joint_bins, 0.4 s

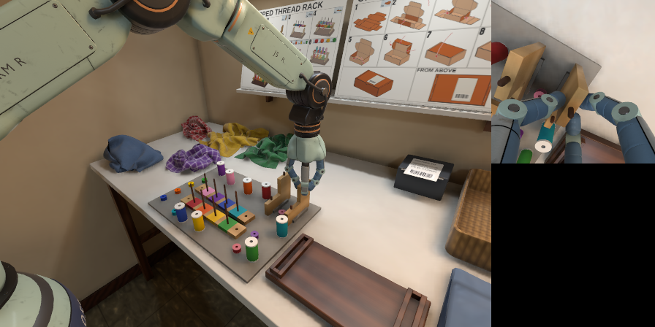R joints 14 48 71 2 53 75, 587 -153 870, 0 0 -100, 0 -100 0, 16, tips 0 -18 147, 12 7 147, -15 9 147. Torso joints 274. Base. Camera 108 -431 1228, 62 64 -46, 69 -72 -8

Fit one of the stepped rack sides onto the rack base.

128 128 128 128 128 128 10 128 146 118 111 116 114 148 115 115 128 128 128 128
